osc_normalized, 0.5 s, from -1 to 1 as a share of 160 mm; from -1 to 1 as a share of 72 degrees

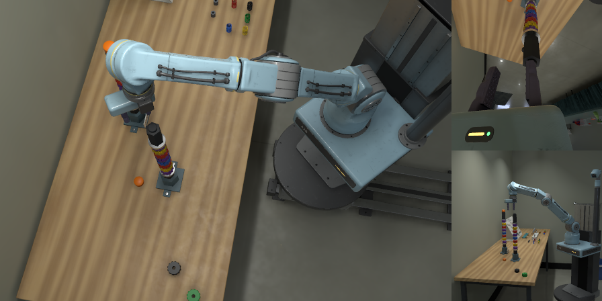R 623 -220 1186, 6 7 -100, -98 21 -4, 42. Base. Camera 760 268 2211, -21 -27 -94, -80 60 1

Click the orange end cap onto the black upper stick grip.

[0.182, -0.286, -0.423, 0.042, -0.118, 0.416, -0.17, 0.000, 0.000, 0.000]
